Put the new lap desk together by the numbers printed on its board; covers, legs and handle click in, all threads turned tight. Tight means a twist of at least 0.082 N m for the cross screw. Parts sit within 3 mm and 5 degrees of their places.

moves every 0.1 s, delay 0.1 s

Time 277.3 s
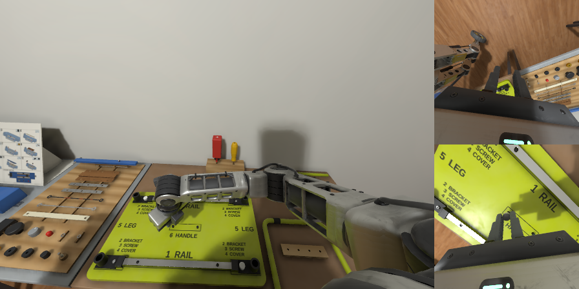C534 R457628315480597515558500581015e540577315 L384578237501600501425500567029e386530165 E474534

R449499464500476501500e454493489
R450499464500476501500
R454501467500477501500
R460505470500480500500
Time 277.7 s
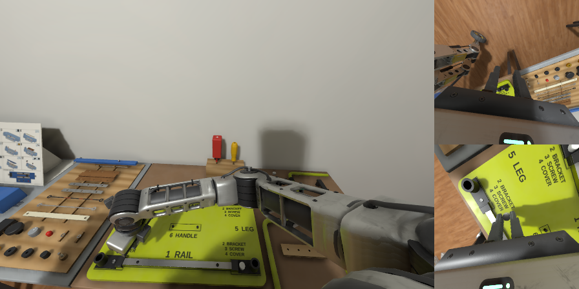C534 R434627299475597507525500597015e519574309 L384578237501600501425500567029e386530165 E474534

R474510481500486500500
R488514492500492501500
R497511498
hold
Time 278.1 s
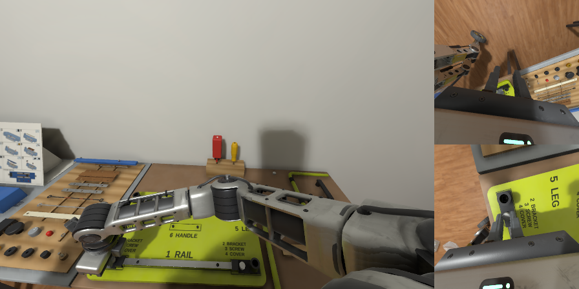C534 R422631290474597501503500600015e508574302 L384578237501600501425500567029e386530165 E475534

hold
hold
R501500501
R500501503
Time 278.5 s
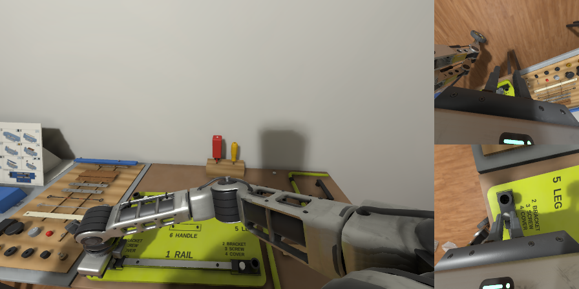C534 R422632290473596501502500600015e508574302 L384578237501600501425500567029e386530165 E475534

R500502504
R499503503
R500504501
R500505500
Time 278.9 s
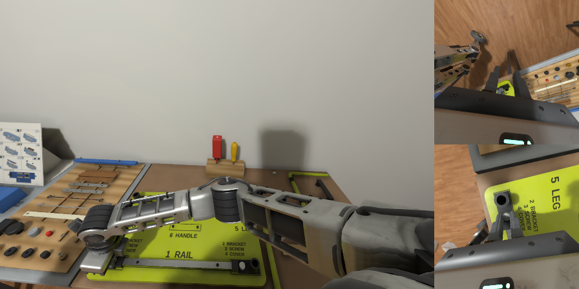C534 R422633291474596501502500600015e508574302 L384578237501600501425500567029e386530165 E474534

R500505500
R500505501500500499500
R500506500
R500508500
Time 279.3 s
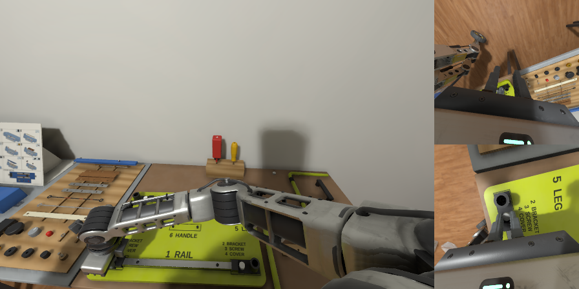C534 R422635291474596501502500600015e507575301 L384578237501600501425500567029e386530165 E474534

R501510500
R501513500
R501515501
R501517501
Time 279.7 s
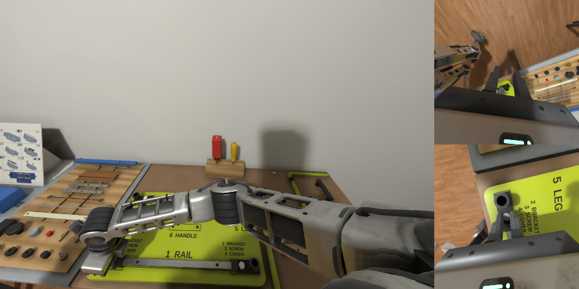C534 R421635291473596501502500600015e507575301 L384578238501600501425500567029e386530165 E474534

R502518501
R501518501
R501520501
R499501501500500499500
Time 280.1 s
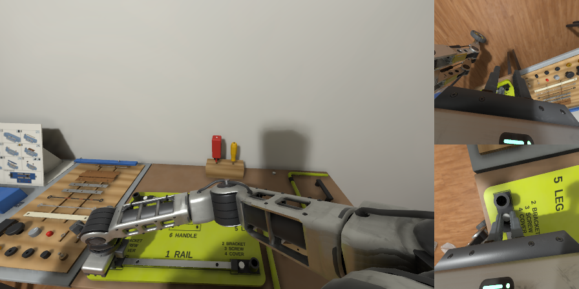C534 R421636291473596501502500600015e507576301 L384578238500600501425500567029e385530166 E475534

R500501501
hold
L501499500
hold
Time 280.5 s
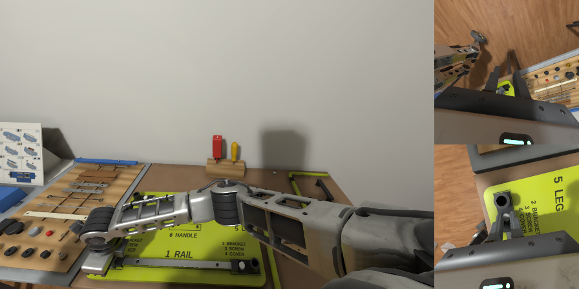C534 R421635291473596501502500600015e507575301 L384578237501600501425500567029e386530165 E474534

hold
R502500499499500499500
R502499499
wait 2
R502500500
R502501500500500499514
hold
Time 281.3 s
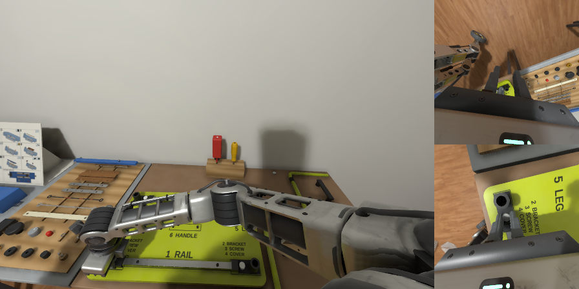C534 R422635291473596501502500600015e508575301 L384578237501600501425500567029e386530165 E474534

hold
hold
R500499499
R500487499
R503473501500501500507
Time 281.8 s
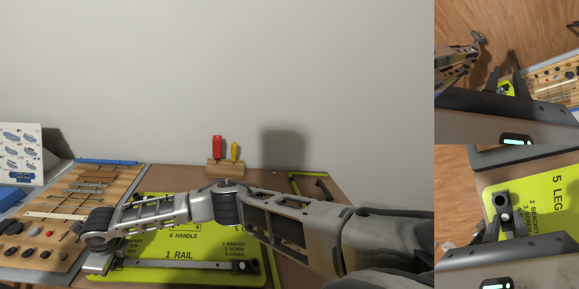C534 R422635291474597501502500600029e508575301 L384578237501600501425500567029e386530165 E474534

R516471511500508500500
R531478521500515500500
R544487530500519500500
R552495534500521500500e549503523
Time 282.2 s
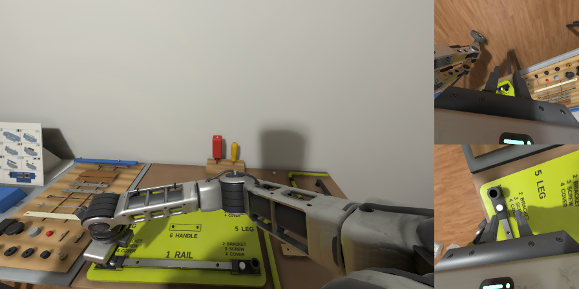C534 R429625296474597504514500599036e514573307 L384578238501600501425500567029e386530165 E475534

R554500536500521500500
R555501536500521499500
R555501536500522499500
R555501536500522499500
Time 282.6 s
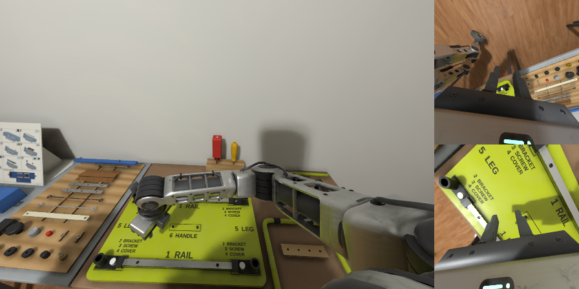C534 R455623313477597513548500588036e542575316 L384578237501600501425500567029e386530165 E475534

R555501535500522499500
R555501535500522500500e548492501
R555501535500521500500
R554500535500521499500
